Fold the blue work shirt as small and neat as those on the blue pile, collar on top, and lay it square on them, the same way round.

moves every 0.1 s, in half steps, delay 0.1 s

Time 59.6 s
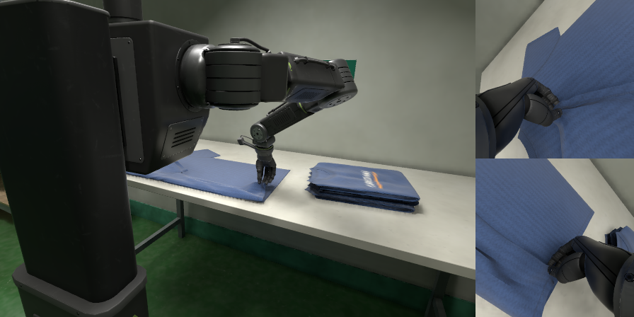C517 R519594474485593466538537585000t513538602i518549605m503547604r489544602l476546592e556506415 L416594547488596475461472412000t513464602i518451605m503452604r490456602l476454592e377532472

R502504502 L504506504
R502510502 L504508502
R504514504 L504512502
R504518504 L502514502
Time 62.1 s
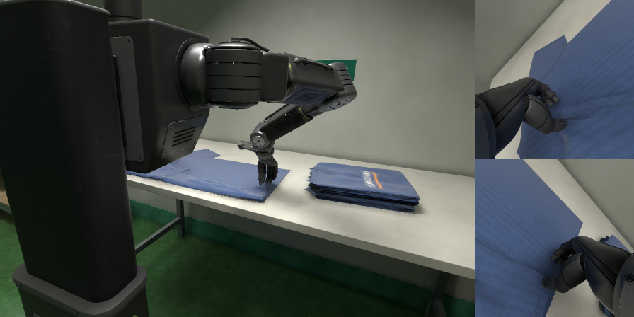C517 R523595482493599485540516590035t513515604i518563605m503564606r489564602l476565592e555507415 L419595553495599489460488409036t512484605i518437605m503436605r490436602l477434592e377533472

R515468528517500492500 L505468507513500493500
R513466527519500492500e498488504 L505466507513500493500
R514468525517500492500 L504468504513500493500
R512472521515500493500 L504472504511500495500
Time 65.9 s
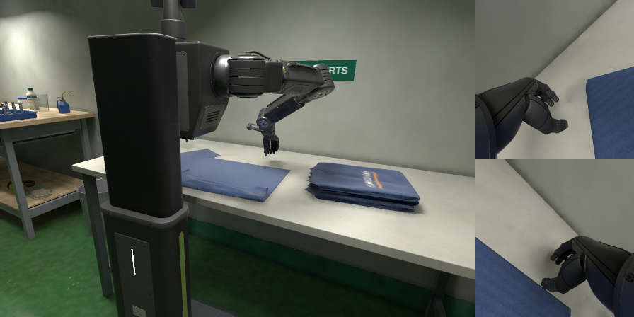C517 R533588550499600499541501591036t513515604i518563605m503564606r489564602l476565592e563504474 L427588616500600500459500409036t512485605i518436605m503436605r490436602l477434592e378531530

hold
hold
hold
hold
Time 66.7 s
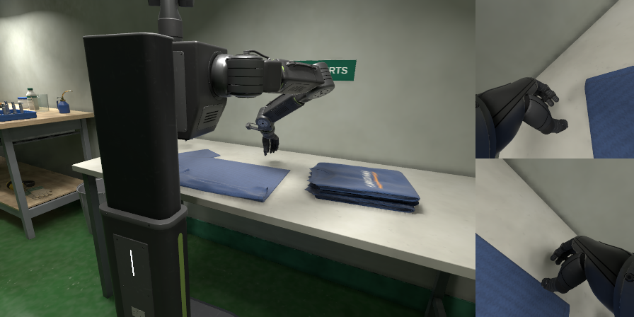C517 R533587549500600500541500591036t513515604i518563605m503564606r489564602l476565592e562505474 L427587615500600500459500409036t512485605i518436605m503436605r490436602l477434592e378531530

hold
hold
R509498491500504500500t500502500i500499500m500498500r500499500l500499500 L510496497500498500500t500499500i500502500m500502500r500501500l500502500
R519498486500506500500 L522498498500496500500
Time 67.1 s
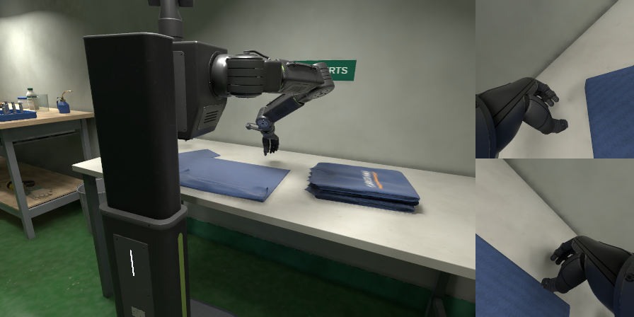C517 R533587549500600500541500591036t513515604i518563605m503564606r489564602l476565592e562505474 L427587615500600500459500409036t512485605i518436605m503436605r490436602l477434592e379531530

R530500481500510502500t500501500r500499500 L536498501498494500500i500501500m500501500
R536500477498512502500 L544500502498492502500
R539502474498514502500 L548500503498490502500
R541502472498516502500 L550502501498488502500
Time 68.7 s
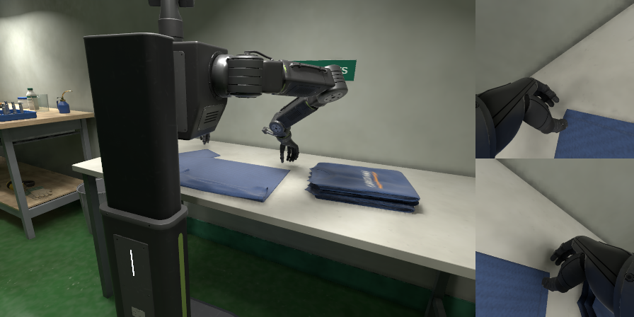C517 R554593537495600496572506569033t513516604i518562605m503562605r489563602l476564592e569508464 L452593618499600494485494401034t512484605i518438605m503438605r490437602l477436592e408533535

R502524496498514502500 L502524498
R500528496 L500528496500494500500
R500536498500506500500 L498534496
R498540498500502500500 L498536496
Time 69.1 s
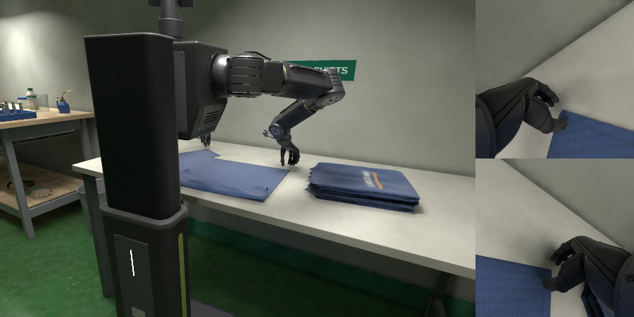C517 R555597536494600496577507563033t513516604i518562605m503562605r489563602l476564592e568511466 L452598618499600493489493401034t512484605i518438605m503438605r490437602l477436592e412534534

R498530498 L498526496
hold
hold
hold
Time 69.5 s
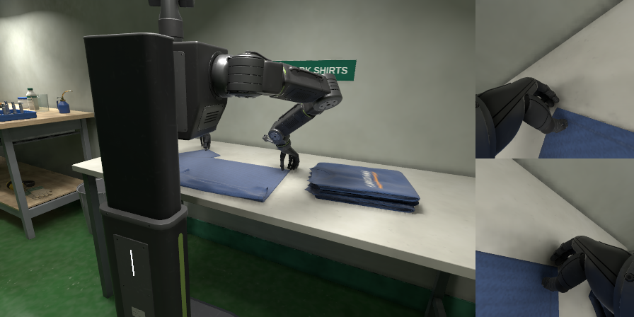C517 R554602536495600496577507563033t513516604i518562605m503562605r489563602l476564592e567513467 L452601618500600493490493401034t512484605i518438605m503438605r490437602l477436592e416534534

Rm500501500
hold
L498502496
R498502498502500498500 L498502496502500500500
R498504498502500496500t500502500m500499500r500496500l501496500e495500508 L499502494506500501500t500497500i500501500m500501500r500505500l500503500
R496502496505500494500t500507499i500497500m500498500r500494500l501494500 L499502492508500501500t501492499i500503500m500502500r500506500l500506500
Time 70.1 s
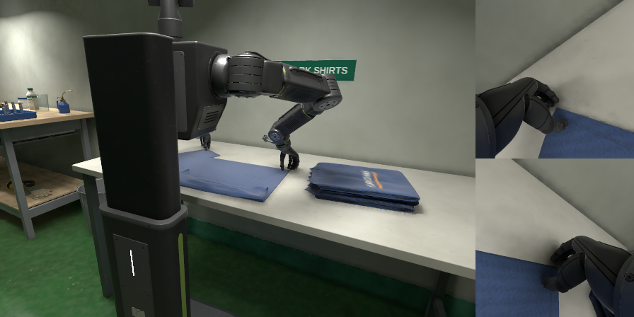C517 R554602536495600497577506563033t513516604i518562605m503562605r489563602l476564592e567513467 L452602618500600494490494401033t512484605i518438605m503438605r490437602l477436592e415535534

R496502496503500494500t501511498i500495499m500497499 L497502490t501488497i500506499m500503499r500506500
R495502493t501513497i500493499m500496499r500497500l500497500 Lt501487497i500508499m500504499r500504500l500504500
Rt501511497i500494499m500496499r500497500l500498500 L497500492t500492498i500505499r500503500l500503500
R496500496i500496500l500498500 L499500492t500493498i500505499m500503499
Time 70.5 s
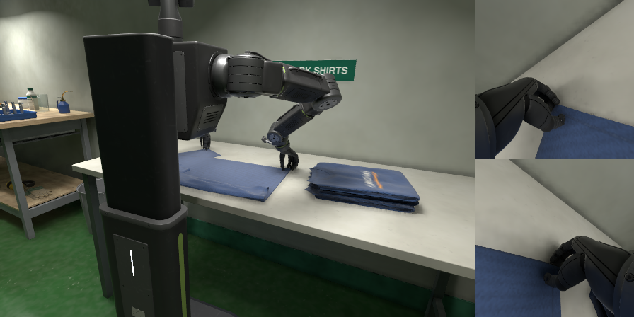C517 R554602536498600498578503563017t514527602i518556604m503558604r489557602l477558592e566513467 L452602617499600497490497401016t513472602i518445604m503442604r490444602l477442592e411536533

R496500496t500505499i500496500m500497500r500497500l500497500 L499498492t500495499m500503500r500502500l500503500
R495500493 L497498490m500503500r500502500
R495500493t500503500i500497499m500497500r500497500l500497500 Lt500497500i500502500m500503500r500502500l500502499
R495500493t500503500i500497499m500497500r500497500l500497500 L497498492t500497500i500503500r500503500l500502500
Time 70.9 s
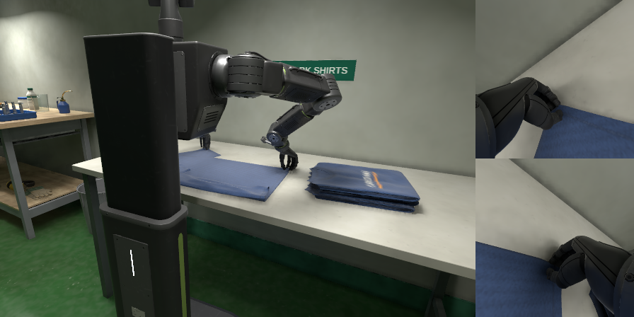C517 R553602535498600498578503563008t514533601i518552604m503555604r489554602l477555592e567513467 L452602617499600497490497401008t513467601i518448604m503445604r490447602l477445592e410537533

R494498495 L499498490m500502500l500502500
R495498493t500503500i499497500m500498500r500498500l500498500 L499498488t500497499i500503499m500503500r500503500l500503500
R495498493m500498500r500498500l500498500 Lt500497499i500503499
Rt500503500i500497500m500498500r500498500l500498500 Lm500502500r500502500l500502500
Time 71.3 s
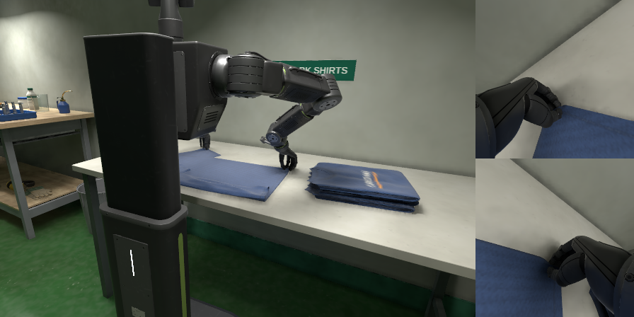C517 R553602535498600498578503563003t514536601i517550604m503552604r489550602l477552592e567513467 L452602615499600497490497401002t513464601i518451603m503448604r490450602l477448592e408537533

Rt500503499i500496499m500497500r500497500l500497500 Lm500502500r500502500l500502500
R498500498t500504499i500496499 L498498496t500497499i500503500
Ri500496499m500497499r500498500l500498500
Ri500496499r500498500l500498500 Lt500496499m500502499r500501500l500501500
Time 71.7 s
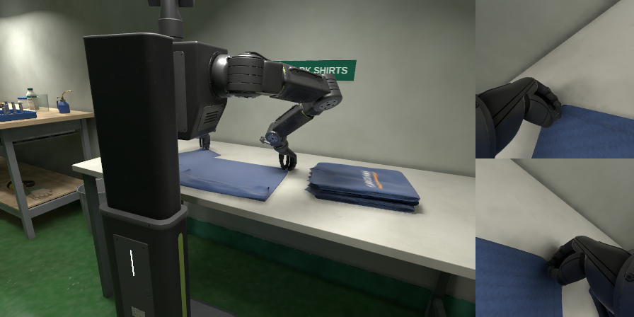C517 R552602534498600498578503563001t514536602i517549604m503550604r489547602l477549592e567513467 L452602615499600497490497401001t513464601i518452604m503450604r490452602l476451592e407537533

Rt500505498i500495499 Li499503499r500501500
Rm500498500 Li499504499l500501500
Rr500499500 Lt501495499m500502500r500501500
Rm500498500l500499500 Li500504499r500501500
Ri499495498r500499500 L498496498500502500500i500505499l501501500
R498496498502498500500t500506498m500498499 L498486496500506500500t501494498m500503499r500502500l501502500
R498490496502496498500 L497472492498510500500i500506498
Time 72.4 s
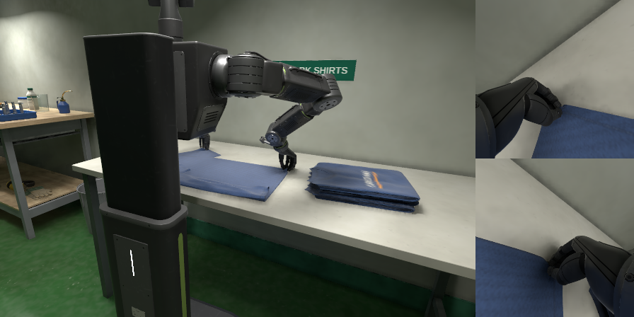C517 R552602534498600498578503563000t513537602i517548604m503548604r489545602l477547592e567513466 L452602615499600497489497401000t513464602i517452605m503451604r490454602l477452592e407537533

R498486496502494498500 L497460490498514500500r500502500
R497482494502492498500 L493452487496514502500l500501500
R497480494502492498500 L494446483496516502500m501503499e465478509
R497480492502490498500t501505498 L492444481496516502500e461476506
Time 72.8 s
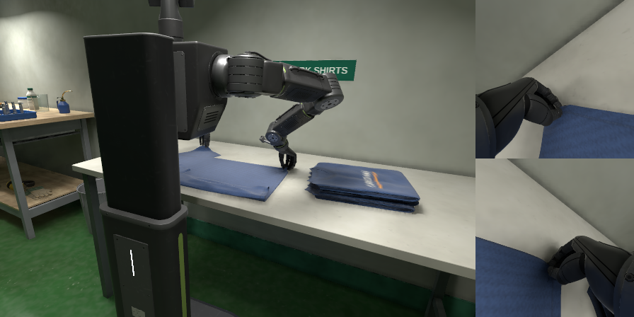C517 R552600534499600499575501566000t513537602i517549604m503548604r489545602l477547592e568512465 L451596614498600496482496402000t513464602i518452605m503452604r490456602l477454592e401535534

R497480490502490498500 L490442479496516502500e461476506
R495478489502490498500 L488440475496516500500t500493497e457478504
R493478489502490498500 L487436471496514500500
R495476487502488498500 L485434468496514500500
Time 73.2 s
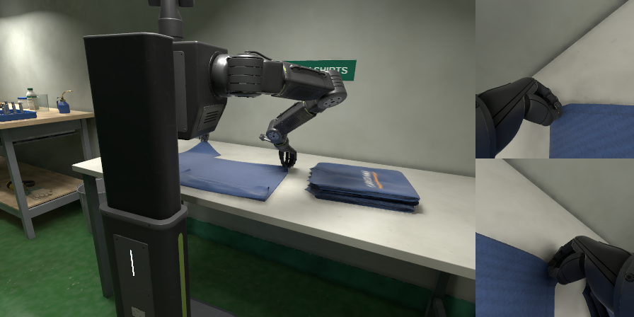C517 R551597533500600500572500570000t513537602i517549604m503548604r489545602l477547592e570510463 L450587611497600494474494404000t514464602i518452605m504452604r490456602l477454592e393532535

R493476485502488498500 L483434464496516502500
R494476483502488498500 L482434460496516502500
R492476481502488498500 L480434454496516502500
R492476479502486498500 L477434450494516501500
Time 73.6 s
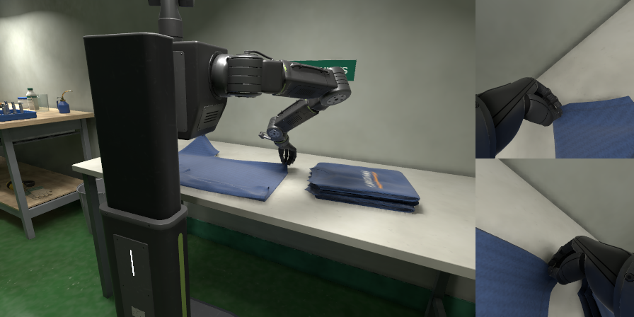C517 R551593531501600502567498574000t513537602i517549604m503548604r489545602l477547592e572508459 L448576605496600493466492406000t514464602i518452605m504452604r490456602l477454592e385528534

R490476477502486498500 L473436445494516501500
R490478477504486498500 L472438441494516501500
R488478475504484498500 L470440435496516502500
R489480473502484498500e513502465 L469444431496516502500e441470482
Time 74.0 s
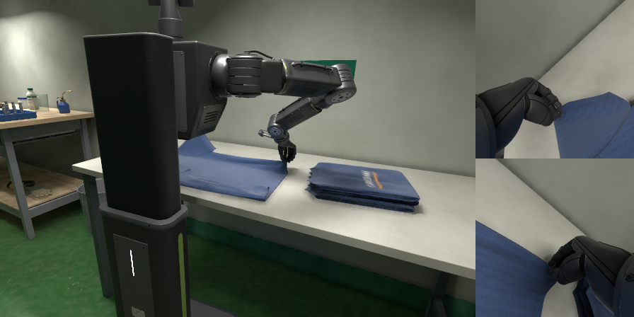C517 R549589527502600504561496579000t513537602i517549604m503548604r489545602l477547592e574506455 L444566596495599491458490410000t514464602i518452605m504452604r490456602l477454592e375524532

R489480471502484498500 L467448426496514502500e441460482
R489482469502484498500 L465454424494514501500e438454478
R489484469504484498500 L464460420494516501500
R487486469504484496500 L464466418494516501500
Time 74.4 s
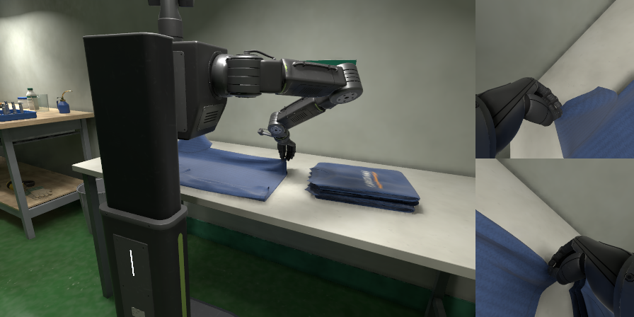C517 R547586522503600505552494585000t513537602i517549604m503548604r489545602l477547592e576506449 L438557583493599490450488415000t514464602i517452605m504452604r490456602l477454592e365518528

R485488468504484496500 L462472416496516502500
R485490466504484496500 L462478414496516502500
R485494464504484498500e510510459 L460486414496516502500
R487496465506484499500e508518455 L460494412496516502500
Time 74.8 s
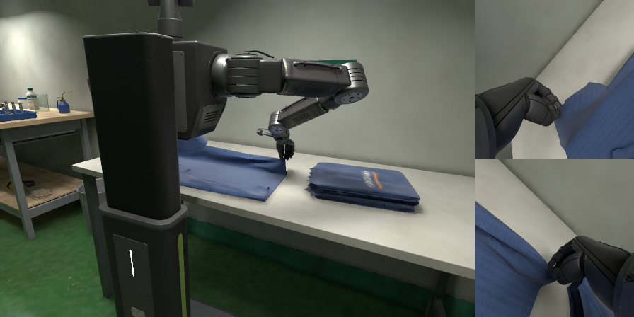C517 R545584518504600508545491589000t513537602i517549604m503547604r489545602l477547592e578506443 L432553571491599490443487419000t514464602i517452605m504452604r490456602l477454592e355514521

R487498467506484499500 L462502412496516502500
R487500467508484499500 L462508414496518502500
R487502467508484499500 L464516416496518502500
R487506467508484499500 L464522420496516502500
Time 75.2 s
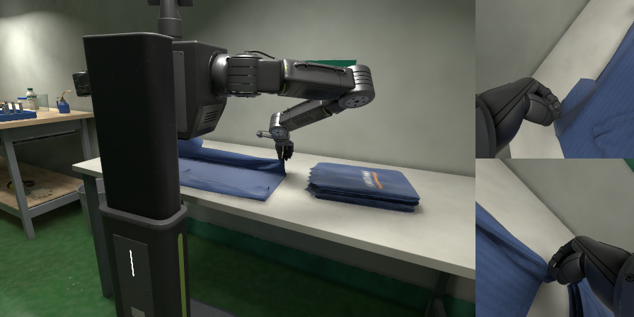C517 R543584513504599512537487592000t513537602i517549604m503547604r489545602l477547592e579509436 L426554557489599489436485425000t514464602i517452605m504452604r490456602l477454592e346510512

R487508469508484499500 L465528422496516502500
R489508471508484499500 L467534426496516502500
R489510473508484499500 L469540431496516502500
R490512475508484499500 L470544433496516502500
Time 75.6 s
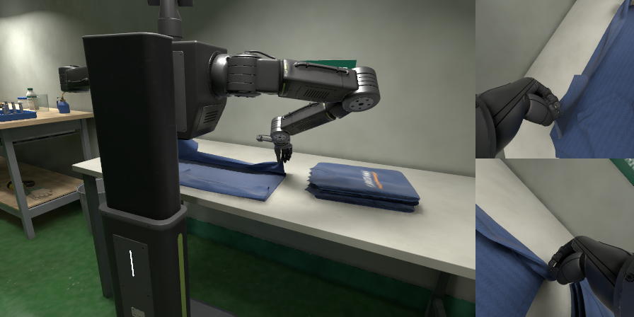C517 R541586508504598517528483594000t513537602i517549605m503547604r489545602l477547592e579510430 L421559545487599489429483431000t514464602i517452605m504452604r490456602l477454592e340506504

R490514475508486499500 L474548439498516502500
R490516477508486499500e499516472 L475550443498516502500
R492516477506486499500e496516476 L477554448502512498500
R492518481506486499500 L479556452505506492500
